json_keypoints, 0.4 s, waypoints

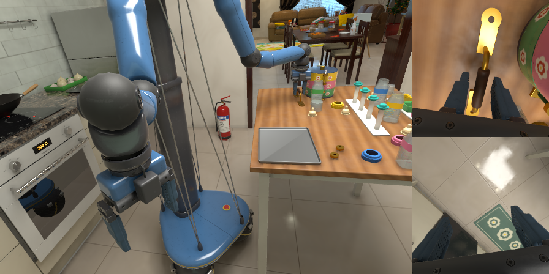R 491 -524 201, 0 0 -100, 0 100 0, 94. L 270 635 46, 0 0 -100, 83 56 0, 36. Base. Camera 787 -650 519, -63 61 -48, 73 67 -10
{"right": {"points": [490.8, -524.5, 320.7, 490.7, -581.5, 200.7, 490.7, -467.5, 200.7]}, "left": {"points": [270.3, 634.6, 166.5, 293.1, 650.9, 46.4, 246.6, 619.2, 46.5]}, "base": [0.0, 0.0, 0.000]}

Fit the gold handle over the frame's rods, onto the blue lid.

{"right": {"points": [490.7, -524.6, 320.7, 490.7, -581.6, 200.7, 490.7, -467.6, 200.7]}, "left": {"points": [269.5, 635.6, 167.2, 278.2, 640.8, 47.2, 261.6, 629.2, 47.2]}, "base": [0.1, -0.1, 0.000]}
